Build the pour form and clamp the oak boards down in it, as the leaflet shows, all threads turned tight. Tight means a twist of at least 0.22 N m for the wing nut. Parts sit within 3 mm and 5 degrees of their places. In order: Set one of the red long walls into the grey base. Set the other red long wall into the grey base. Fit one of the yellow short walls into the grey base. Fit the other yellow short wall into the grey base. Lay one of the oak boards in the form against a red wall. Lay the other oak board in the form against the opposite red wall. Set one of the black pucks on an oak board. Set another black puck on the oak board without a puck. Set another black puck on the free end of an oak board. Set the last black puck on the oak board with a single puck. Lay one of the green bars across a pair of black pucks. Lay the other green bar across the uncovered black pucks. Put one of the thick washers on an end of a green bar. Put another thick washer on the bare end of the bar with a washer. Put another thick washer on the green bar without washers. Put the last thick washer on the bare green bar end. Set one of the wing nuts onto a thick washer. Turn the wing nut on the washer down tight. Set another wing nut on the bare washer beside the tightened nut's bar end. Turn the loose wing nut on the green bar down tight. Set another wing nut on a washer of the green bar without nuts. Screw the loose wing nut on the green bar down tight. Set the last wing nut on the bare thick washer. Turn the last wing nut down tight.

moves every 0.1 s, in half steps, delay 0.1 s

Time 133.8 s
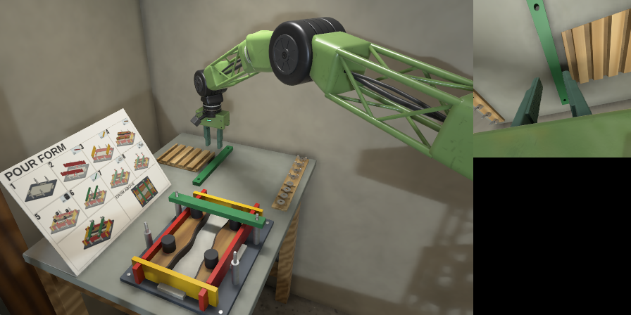C531 R478648510500600500409500541038e536541420

R500524504
R500510500
hold
hold
hold
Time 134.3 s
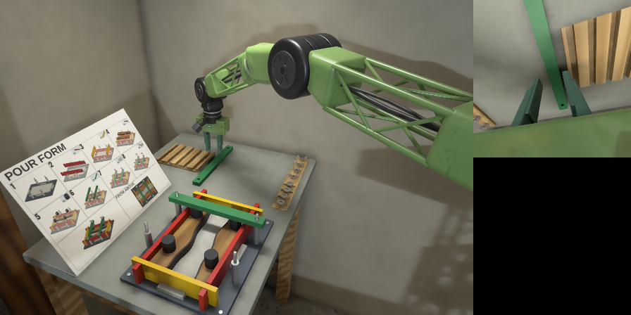C531 R478650511500600500409500540038e535544420

hold
hold
R500512500500500500496
R500524500
R500540500
R500546500
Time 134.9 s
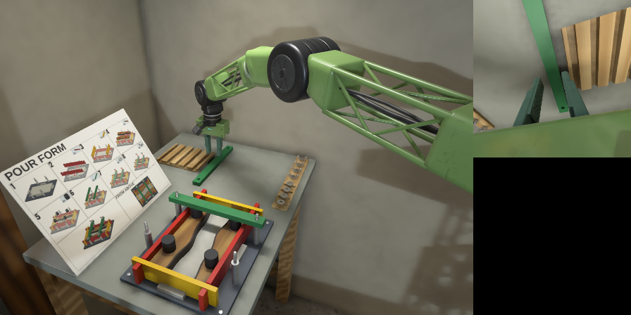C531 R478656510500600500409500540034e535547420

R500546500
R500540500
R500532500
R500524500
R500516500
